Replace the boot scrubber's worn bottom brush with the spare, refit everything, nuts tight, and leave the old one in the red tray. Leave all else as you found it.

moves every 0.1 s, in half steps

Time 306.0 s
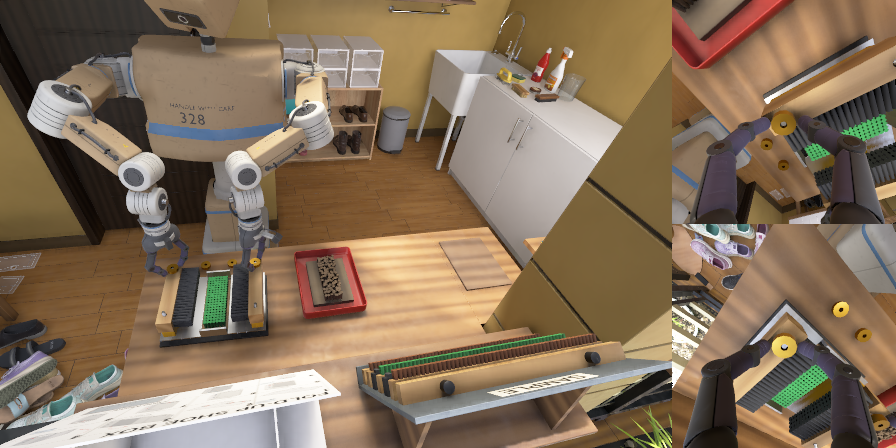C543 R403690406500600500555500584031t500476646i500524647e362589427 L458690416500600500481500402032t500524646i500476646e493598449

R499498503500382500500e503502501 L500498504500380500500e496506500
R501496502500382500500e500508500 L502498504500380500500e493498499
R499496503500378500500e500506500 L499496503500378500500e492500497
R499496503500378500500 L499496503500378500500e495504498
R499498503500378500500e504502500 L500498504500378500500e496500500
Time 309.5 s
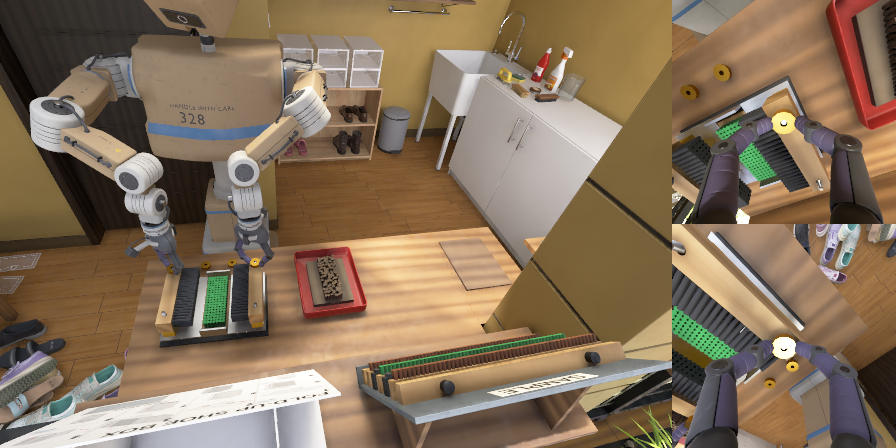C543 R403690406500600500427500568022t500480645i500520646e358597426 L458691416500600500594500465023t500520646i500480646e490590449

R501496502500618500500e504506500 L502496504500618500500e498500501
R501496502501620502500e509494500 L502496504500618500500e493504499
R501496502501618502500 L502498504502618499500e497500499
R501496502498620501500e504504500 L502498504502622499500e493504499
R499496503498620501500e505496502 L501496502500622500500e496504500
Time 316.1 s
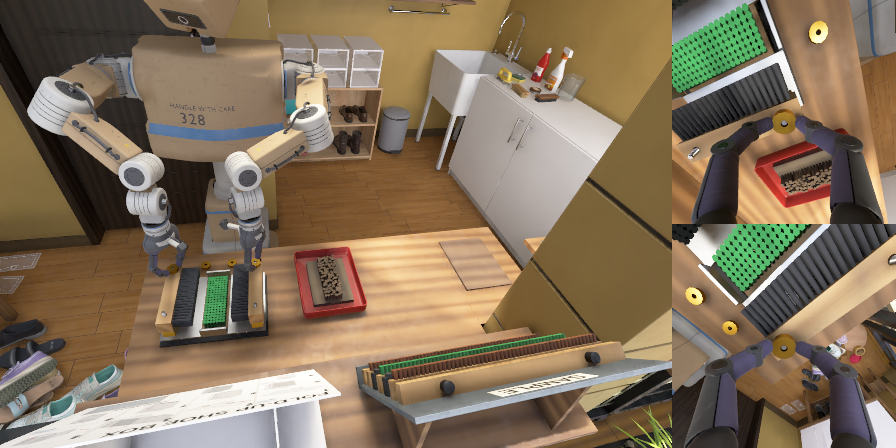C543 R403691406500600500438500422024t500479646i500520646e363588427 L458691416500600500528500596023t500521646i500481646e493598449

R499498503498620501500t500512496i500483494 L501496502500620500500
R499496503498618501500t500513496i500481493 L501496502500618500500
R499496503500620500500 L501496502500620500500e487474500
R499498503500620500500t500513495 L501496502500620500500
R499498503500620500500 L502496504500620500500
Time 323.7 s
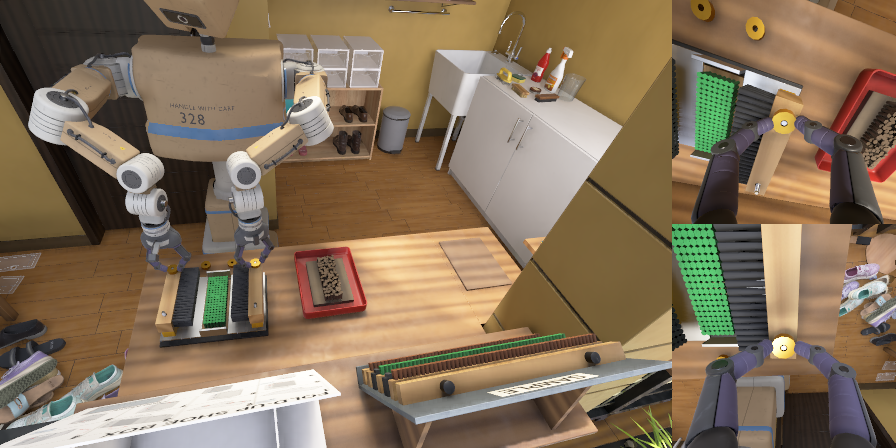C543 R403691406500600500400500499022t500480646i500519646e360593426 L458691416500600500591500542022t500520646i500481646e492595449

R501498502498620501500 L501496502502620499500
R501496502498618501500 L501496502500618500500
R501496502500620500500e500518500 L501496502500622500500e489494501
R501498502500618500500e503506501 L502496504500620500500e497502499
R501498502500618500500e505502502 L502496504500620500500e500504500
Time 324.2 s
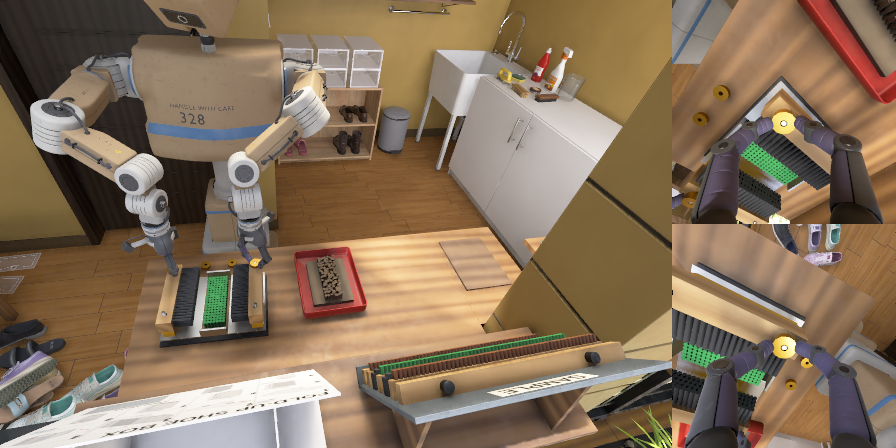C543 R403691406500600500452500588022t500481646i500520646e358598426 L458691416500600500579500439022t500520646i500481646e490590449

R501496502500620500500e504504500 L502496504500622500500e500504500
R501496502500618500500e504502500 L501496502500618500500e496502500
R501496502500620500500e507498501 L501496502500620500500e494502501
R501496502500622500500 L501496502500622500500e497504499
R501496502500622500500e504502500 L501496502500622500500e496502500
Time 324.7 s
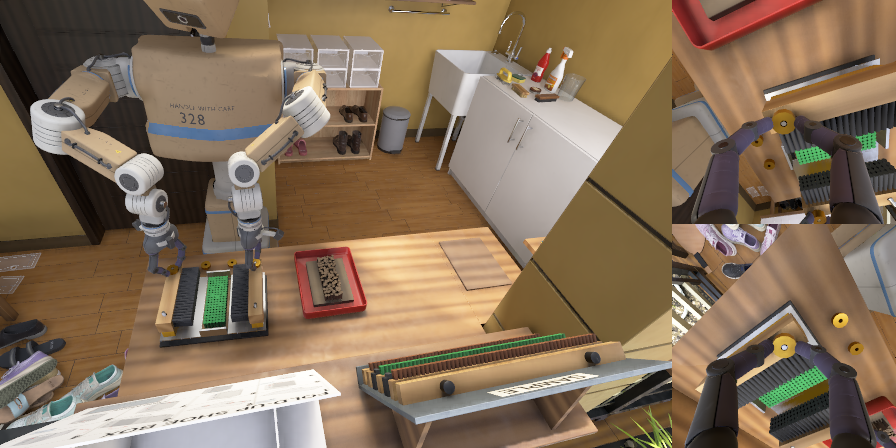C543 R403691406500600500558500582022t500481646i500520646e358599426 L457691416500600500480500402022t500519646i500481646e490590449

R501498502500618500500e507496501 L501496502500618500500e500502500
R501496502500620500500 L502496504500622500500e496502500
R501496502500618500500e504500500 L501496502500620500500e496500500
R501498502500618500500e507496501 L501496502500620500500e496502500
R501496502500620500500e507498501 L503496501500622500500e498500501
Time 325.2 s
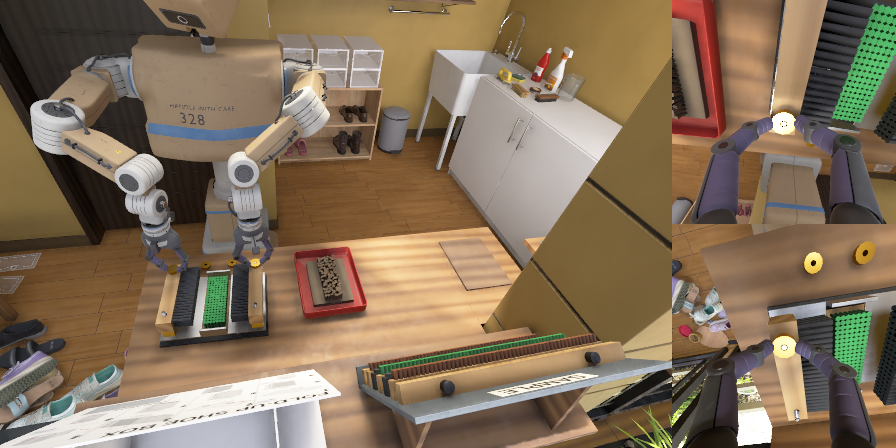C543 R403691406500600500599500487022t500481646i500520646e358598426 L457691416500600500404500474022t500520646i500481646e489590449

R501496502500618500500e504500500 L503496501500620500500e496502500
R501496502500620500500e504502500 L501496502500622500500e496504500
R501496502500620500500e504504498 L501496502500622500500
R501498502500610500500 L501496502500610500500
R501496502498570501500 L501496502500570500500
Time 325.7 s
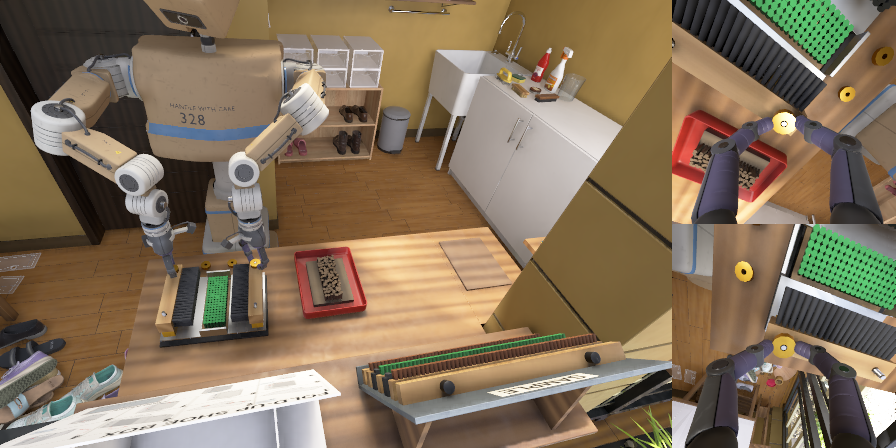C543 R403691406500600501536500407022t500480646i500519646e358600426 L458691416500600500431500573022t500520646i500481646e488588450

L501496502500528500500
R501496502500504500500
hold
hold
R499496503500496500500t500510497i500485495 L501496502500498500500t500490496i500514495
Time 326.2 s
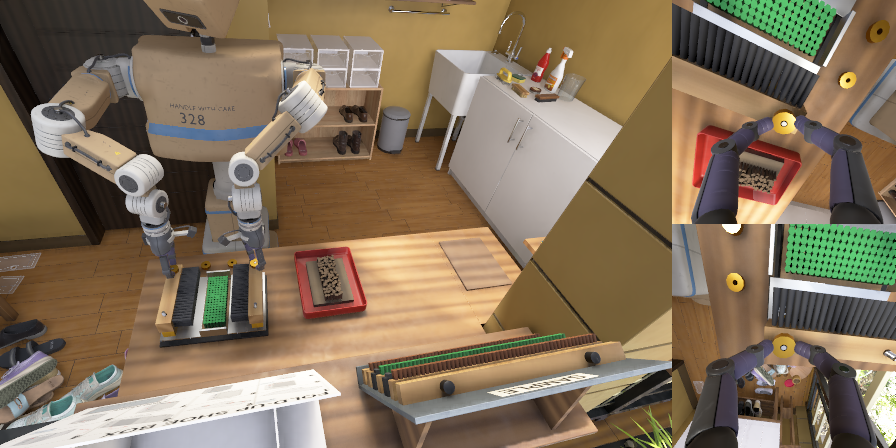C543 R403691406500600500524500403022t500480646i500519646e358600426 L458691416500600500441500581022t500520646i500481646e488587450

R501496502500494500500t500503499i500495499 L501496502500494500500t500497499i500505499
R501498502498490501500t500499500i500501500 L501496502500490500500t500501500i500499500
R499498503498480501500t500497500i500503500 L501496502500480500500t500503500i500497500
R499498503500444500500t500497500i500504500e509484500 L501498502498448501500i500497500
R499498503500406500500 L499498503498414501500
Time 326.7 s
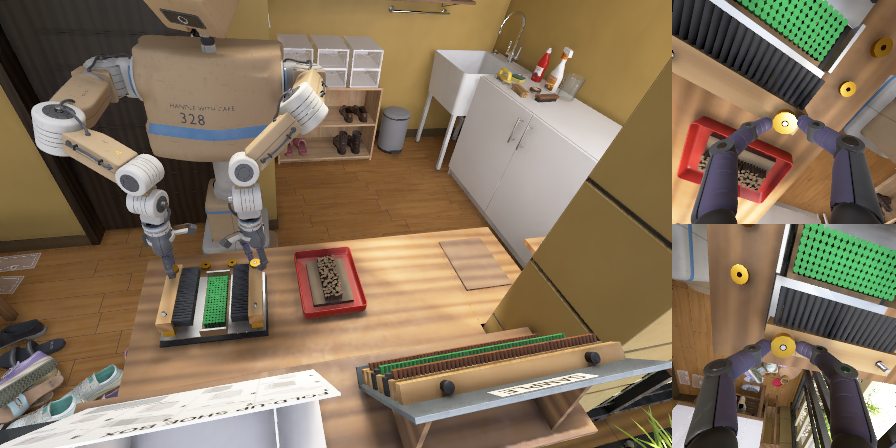C543 R403691406500600500545500411028t500476646i500522647e359599426 L458691416500600500425500566029t500524646i500478646e489588450

R500496504500388500500 L500498504500398500500
R500496504500384500500 L500498504500394500500
R499496503500384500500e513474503 L500498504500392500500t500501500i500499500
R499498503500384500500i500501500 L502498504500394500500
R499496503500384500500 L501498502500394500500i500499500
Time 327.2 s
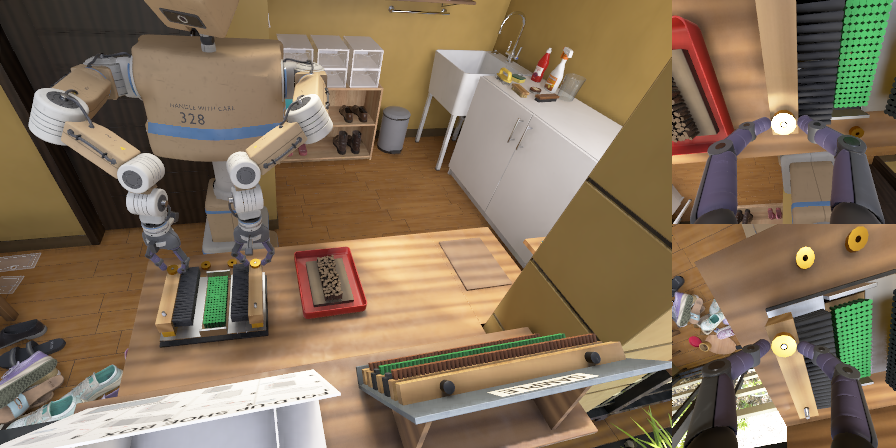C543 R403691406500600500600500495031t500475646i500524647e361592426 L458691416500600500403500476031t500524646i500477646e492594449

R500498504500386500500 L500498504500394500500i500499500
R499498503500382500500e511490504 L500498504499392498500
R499496503500382500500e507500501 L500498504499392498500e498512501
R499496503500384500500e507506501 L499496503500394500500
R499496503500384500500e504504500 L499496503500394500500e496504500
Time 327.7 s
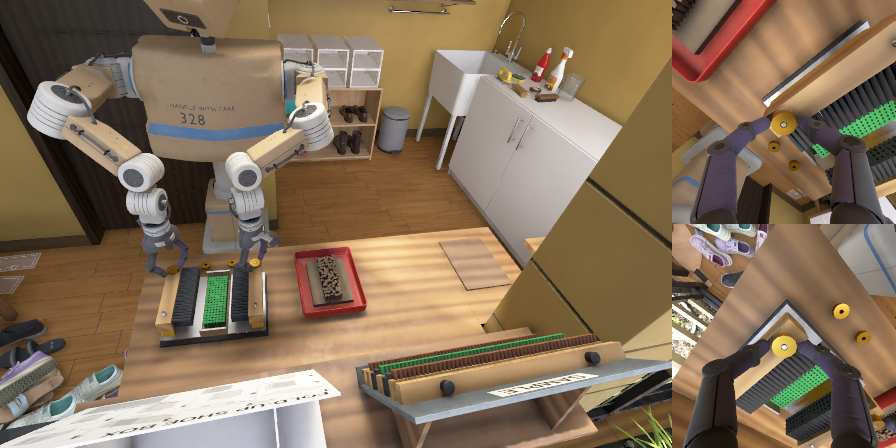C543 R403691406500600500553500585032t500475646i500524647e362589427 L458691416500600500466500406032t500525646i500476646e494599449

R499498503500384500500e504504500 L500498504500394500500e495498498
R501498502500386500500e504504500 L500498504499396498500
R501498502500384500500e504504500 L501496502500392500500e496502500
R500498504500384500500 L501498502500392500500e494498501
R500498504500382500500e504504500 L501496502500394500500
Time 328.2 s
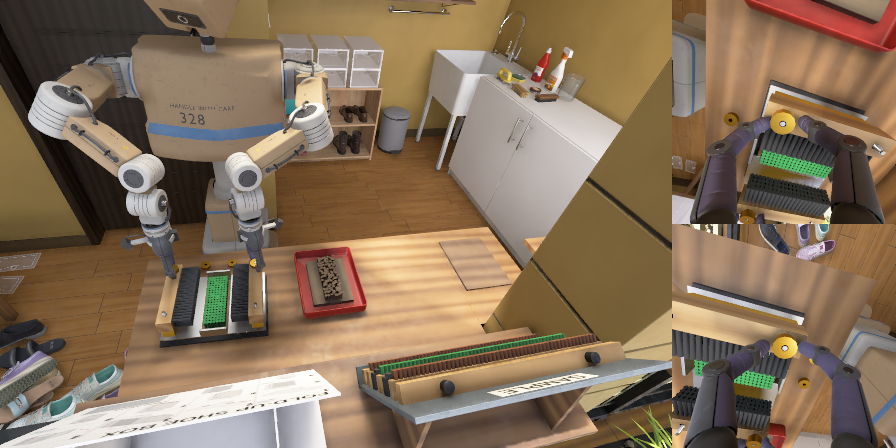C543 R403691406500600501451500587032t500475646i500524647e363589427 L458691416500600500559500419032t500525646i500476646e493599449

R499496503500384500500e499508498 L500498504500394500500e496504497
R498498501499384498500e499508498 L500498504499392498500e496502500
R499498503499386498500e504504500 L499496503499396498500e494500501
R499496503500384500500e503502501 L499496503498396501500e496496500
R500496504500382500500e504504500 L502498504498392501500e499496498
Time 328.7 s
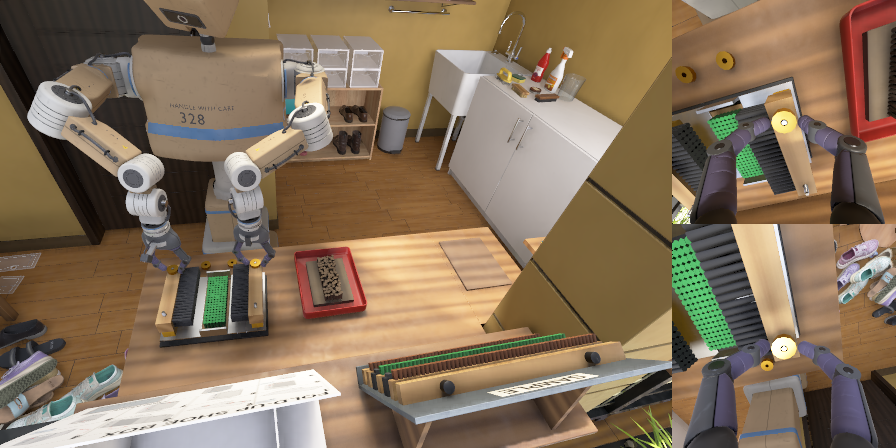C543 R403691406500600500400500499032t500475646i500524647e362589427 L457691416500600500600500504032t500525646i500476646e493599449

R500498504500384500500e504504500 L502498504500392500500
R499498503500394500500e503502501 L499496503500402500500e494506501
R501498502500430500500 L500498504500436500500
R501496502500472500500
L502496504500496500500
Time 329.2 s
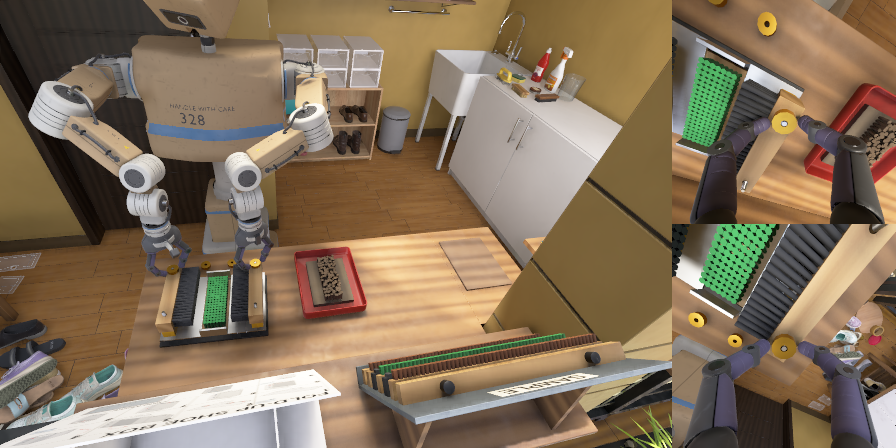C543 R403691406500600500427500432032t500475646i500524647e363589427 L458691416500600500576500565032t500525646i500476646e494599449

hold
Rt500506500i500495500 Lt500495500i500505500
L499498503
Rt500506500i500495500 Lt500495500i500505500
Rt500506498i500492498 Lt500499500i500501500
Rt500517493i500476490 Lt500488496i500517494
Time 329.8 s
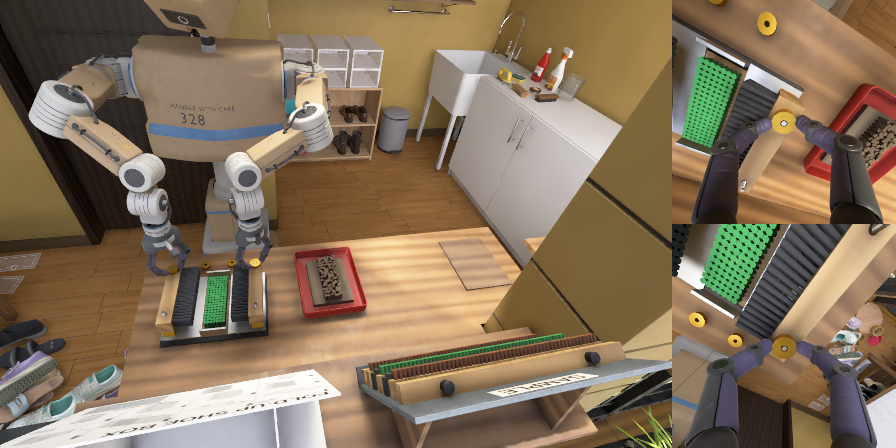C543 R403691406500600500427500432026t500479647i500522647e363589427 L458691416500600500576500566025t500521646i500479647e493599449

Rt500527486i500462479 Lt500478490i500532484
R497498504500508500500t500530484i500459476 L499498503500508500500t500471485i500541476
R496498504500544500500t500530484i500459476 L499496503500542500500i500539477e490486498
R496496504500584500500t500529485 L499496503500580500500t500471486i500540477
R496496504500604500500 L499496503500600500500
